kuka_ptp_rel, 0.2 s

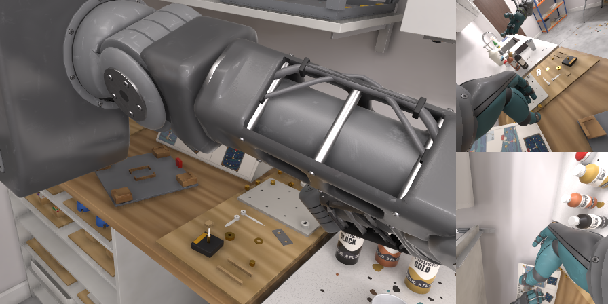R joints 20 88 -62 132 -70 -34 -99, 464 -242 1209, 54 80 27, 78 -35 -52, 49, tips 15 3 125, 15 90 125, 6 44 75, -10 40 66. L joints 60 35 -66 79 98 -73 -65, 555 116 1082, 1 -1 -100, 14 99 -1, 30, tips 15 -24 124, 24 -69 125, 6 -69 125, -10 -40 66. Torso joints 622. Base. Camera -217 -553 1522, 69 57 -45, 66 -75 6

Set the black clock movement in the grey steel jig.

R: PTP_REL {A1 -0.26, A2 -4.23, A3 0.85, A4 -0.37, A5 13.34, A6 -4.26, A7 7.73}
R: GRIP(48.5)
L: GRIP(29.9)
